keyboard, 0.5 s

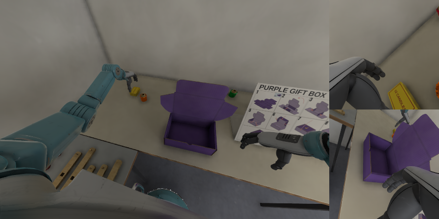R 325 393 123, 8 99 -11, -61 14 78, 80, tips 15 0 125, 21 94 125, 4 94 126. L -222 480 628, 3 99 12, -24 12 -96, 92, tips 15 6 124, 21 -99 125, 4 -103 125. Base. Head 17 50. Camera 1335, 0 77 64, 100 0 0

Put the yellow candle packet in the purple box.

L> d1 f49 w3 e1 x24 thumb 0 -10 0 index 0 10 0 middle 0 9 0
